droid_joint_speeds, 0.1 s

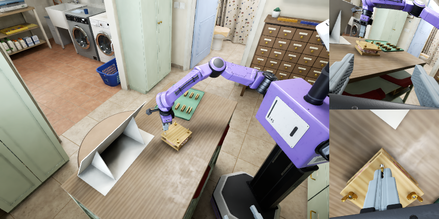R joints 109 26 54 63 -35 -89 -130, 633 -227 101, 0 0 -100, 6 -100 0, 2. L joints 118 72 28 91 50 -95 90, 468 286 162, 8 -99 6, -99 -7 13, 94. Torso joints 777. Base. Camera 771 449 868, -14 -73 -67, -98 20 -1

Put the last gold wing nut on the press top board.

[0.00, -0.02, 0.00, -0.02, 0.01, -0.01, 0.01, 1.00, -0.02, -0.01, 0.01, -0.03, 0.03, -0.03, 0.01, 0.00, 0.000, 0.000, 0.000, 0.00]
